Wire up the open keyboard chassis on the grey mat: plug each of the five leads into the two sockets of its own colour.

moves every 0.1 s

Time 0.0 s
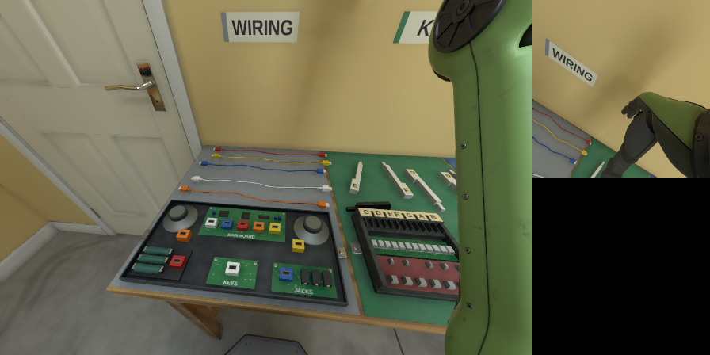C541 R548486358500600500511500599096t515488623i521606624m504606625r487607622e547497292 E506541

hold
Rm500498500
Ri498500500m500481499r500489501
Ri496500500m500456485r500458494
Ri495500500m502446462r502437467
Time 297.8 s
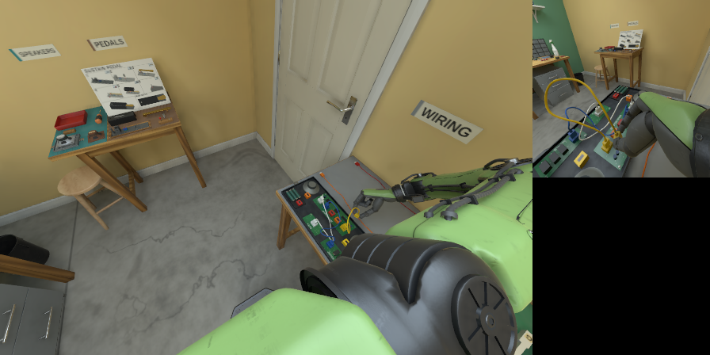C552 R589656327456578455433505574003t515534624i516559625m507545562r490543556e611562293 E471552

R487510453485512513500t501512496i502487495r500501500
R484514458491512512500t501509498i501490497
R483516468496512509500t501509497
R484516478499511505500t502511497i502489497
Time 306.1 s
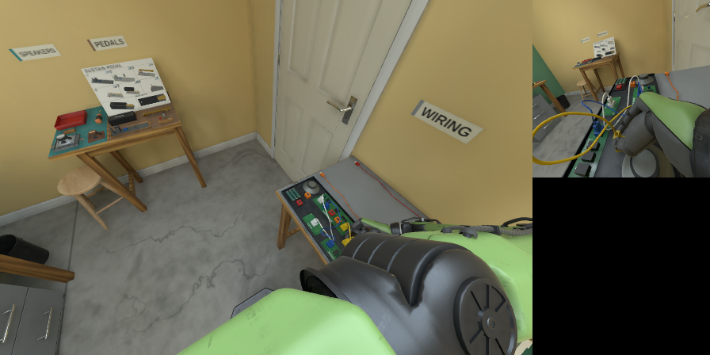C552 R581668310434567467458504591003t515534624i516559625m507545562r490544556e616575270 E471552

R501504499500501498500
R500504499
R499504499500501499500
hold
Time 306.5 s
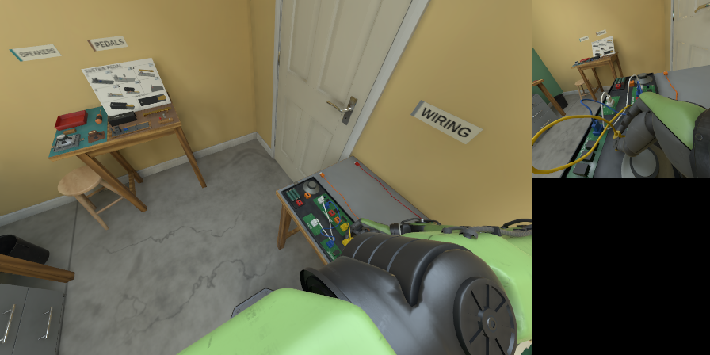C552 R581669310434568468460504591003t515534624i516559625m507545562r490544556e616575270 E471552

R500503498
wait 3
R501502499
hold
R500503499
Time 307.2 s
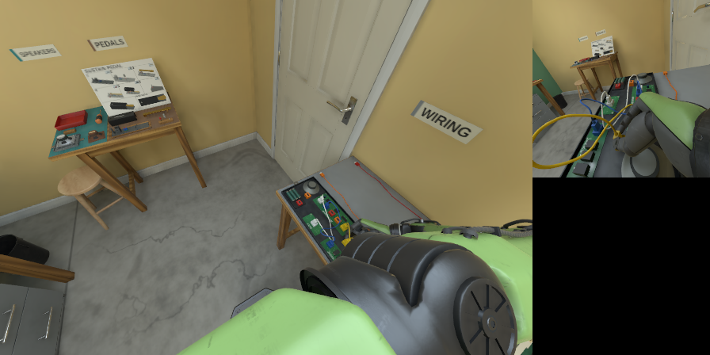C552 R581669310434568468460504591003t515534624i516559625m507545562r490544556e616575270 E471552

R500504499501500499500
R501504498
R502504497500501499500t499525490
R503504498
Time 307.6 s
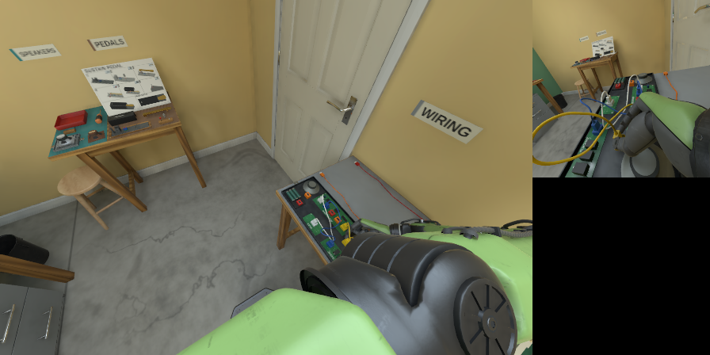C552 R581669310434569468460504591003t516534624i516559625m507545562r490544556e616576269 E471552

R503504499500501498500t502524490
R502504498
R501504498
R501504498500501499500
